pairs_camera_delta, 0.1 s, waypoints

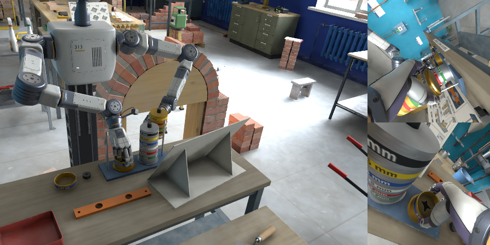R -258 154 1323, -9 87 48, 52 46 -72, 75, tips 15 2 124, 24 92 125, 6 93 125, -10 40 61, -21 40 55. L -130 45 1465, 25 66 -70, 96 -6 29, 75, tips 17 -3 124, 22 -93 125, 5 -92 125, -12 -91 122, -27 -91 108. Base. Camera 856, 10 -87 -49

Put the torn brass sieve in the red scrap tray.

R: position x=-2 y=+0 z=+0 rotation rx=+0.1 ry=-0.1 rz=-0.2 grip=-15 thumb thumb_x=+1 thumb_y=+23 thumb_z=-1 index index_x=-1 index_y=-13 index_z=+0 middle middle_x=+0 middle_y=-10 middle_z=-1 ring ring_x=+0 ring_y=+1 ring_z=-4 little little_x=+0 little_y=+1 little_z=-3 | L: position x=+0 y=-2 z=+0 rotation rx=+0.3 ry=-0.8 rz=+0.1 grip=-15 thumb thumb_x=-5 thumb_y=-37 thumb_z=-5 index index_x=-1 index_y=+20 index_z=+0 middle middle_x=-1 middle_y=+8 middle_z=-1 ring ring_x=+0 ring_y=+4 ring_z=+0 little little_x=+1 little_y=+1 little_z=+1 | base forward=+0 left=+0 turn_left=+0.0
